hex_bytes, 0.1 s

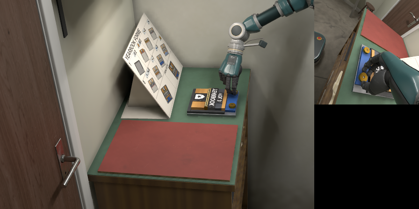R 208 1054 1775, -1 100 1, -44 1 -90, 20, tips 11 29 124, 24 66 126, 5 62 124, -10 43 56, -22 42 51. Base. Camera 1096, -5 52 85, 100 9 0

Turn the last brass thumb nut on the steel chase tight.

7FE7FC8068167FF5B5B3F8167AC8027FF82D7FF80D84E80D8027E38298047F181C800800800
